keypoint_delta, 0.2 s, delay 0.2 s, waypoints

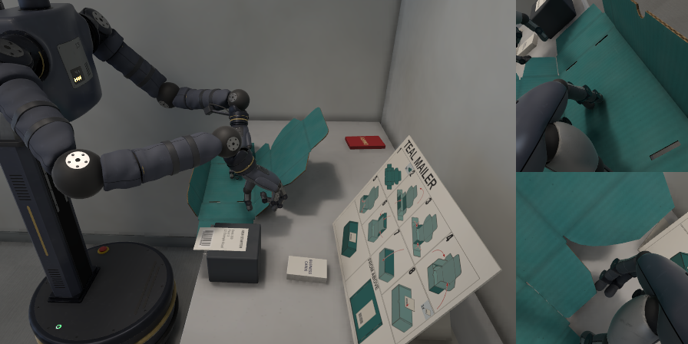R 4 578 807, -9 100 -2, 97 9 21, 49, tips 15 15 124, 23 79 125, 6 79 125, -10 40 66, -21 39 59. L -81 615 1079, 1 100 -4, 0 4 100, 96, tips 15 12 123, 24 -106 124, 7 -106 125, -10 -40 66, -21 -39 60. Base. Camera 1380, -1 51 86, 100 1 0

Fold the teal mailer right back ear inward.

R450500520504500504496500496t500500500i500500500m500498500r500500500l501500500 L501513501496498496496500509t500491503i500500500m499506502r500500500l501500500 B500500500
